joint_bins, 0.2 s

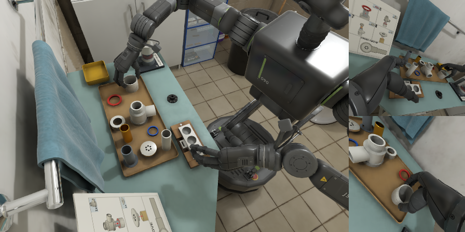R joints 135 82 -119 112 78 -55 27, 524 -389 810, 0 0 -100, 99 12 0, 54, tips 15 9 125, 24 78 125, 7 78 125, -10 40 65, -21 39 59. L joints 95 61 -81 136 43 -34 119, 463 34 894, -1 -89 -46, -100 1 0, 96, tips 15 12 123, 21 -106 124, 4 -106 125, -13 -107 122, -28 -104 102. Torso joints 123. Base. Camera 714 182 1392, -35 -45 -82, -82 57 4

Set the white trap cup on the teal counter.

129 128 129 128 129 126 128 101 128 134 127 128 124 127 128 125 127 128 128 127 129 128 127 101 120 137 128 93 132 150 255 128 128 128 128 128 128 128 128 128 128 128 128 128 128 128 128 128 128 128
